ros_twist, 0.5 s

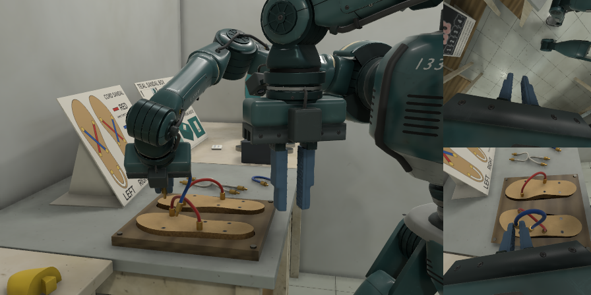R 511 -170 120, -19 -68 -71, -97 26 1, 11. L 416 181 200, -1 1 -100, -99 11 1, 18. Base. Camera 649 640 375, -29 -93 -21, -95 30 0

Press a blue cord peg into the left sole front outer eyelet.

right_twist: {linear: {x: 0.000, y: 0.000, z: -0.010}, angular: {x: 0.00, y: 0.00, z: 0.00}}
right_gripper: {position: 0.000}
left_twist: {linear: {x: 0.000, y: 0.000, z: 0.000}, angular: {x: 0.00, y: 0.00, z: 0.00}}
left_gripper: {position: 0.018}
cmd_vel: {linear: {x: 0.000, y: 0.000}, angular: {z: 0.000}}
